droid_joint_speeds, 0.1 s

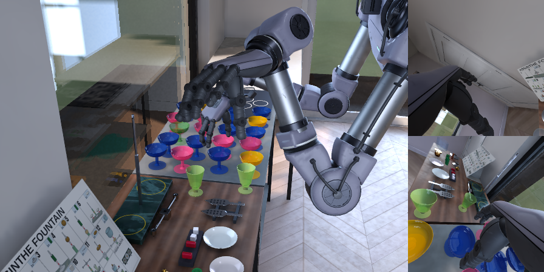R joints 12 2 99 32 -88 -50, 498 -194 120, 0 0 -100, 57 82 0, 88, tips 15 -5 125, 25 99 125, 5 98 125, -11 40 66, -27 37 60. L joints 19 19 138 -39 -109 8, 387 465 475, 10 57 -81, -68 -56 -48, 96, tips 15 12 123, 26 -105 124, 5 -106 125, -16 -106 122, -40 -102 103. Torso joints 740. Base. Camera 271 1088 762, 19 -88 -44, -98 -20 -1

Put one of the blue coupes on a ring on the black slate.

[0.00, 0.00, 0.00, 0.00, 0.00, 0.00, 0.08, 0.000, 0.000, 0.000, 0.000, 0.000, 0.000, 0.000, 0.000, 0.000, 0.000, 0.000, 0.000, 0.000, 0.000, 0.000, 0.00, -0.01, 0.00, -0.01, 0.00, 0.00, 0.00, 0.000, 0.000, 0.000, 0.000, 0.000, 0.000, 0.000, 0.000, 0.000, 0.000, 0.000, 0.000, 0.000, 0.000, 0.000, 0.000, 0.000, 0.000, 0.00]
